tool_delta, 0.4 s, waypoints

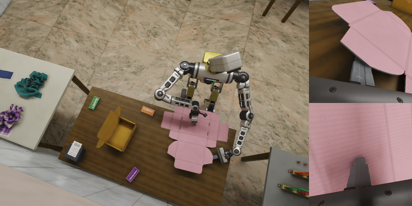R 245 1644 371, 6 86 -51, -19 -49 -85, 0. L 346 1638 91, -92 34 -22, -23 1 97, 0. Base. Camera 2440, -5 94 33, 100 6 0

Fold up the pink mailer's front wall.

R497491512503500501500 L561528469489500503500
